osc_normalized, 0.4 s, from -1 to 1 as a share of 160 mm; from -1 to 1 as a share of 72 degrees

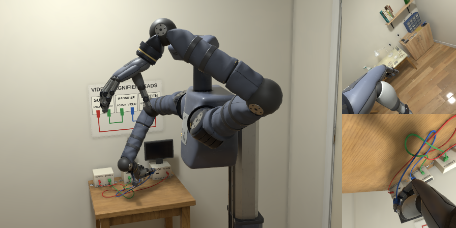R 219 -569 112, -88 -46 -8, 38 -60 -70, 1, tips 15 34 124, 16 56 126, 7 45 63, -10 43 56, -22 42 51. L 338 402 658, 0 0 -100, -100 0 0, 96, tips 15 12 123, 21 -106 124, 4 -106 125, -13 -107 122, -28 -104 102. Base. Camera 348 1544 880, -11 -97 -21, -99 12 -3

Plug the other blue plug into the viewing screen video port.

[-0.104, -0.218, -0.061, 0.133, 0.117, 0.151, 1.00, 0.000, 0.000, 0.000, 0.000, 0.000, 0.000, 0.000, 0.000, 0.000, 0.000, 0.000, 0.000, 0.000, 0.000, 0.000, 0.000, 0.000, 0.000, 0.000, 0.000, 0.000, -1.00, 0.000, 0.000, 0.000, 0.000, 0.000, 0.000, 0.000, 0.000, 0.000, 0.000, 0.000, 0.000, 0.000, 0.000, 0.000, 0.000, 0.000, 0.000]
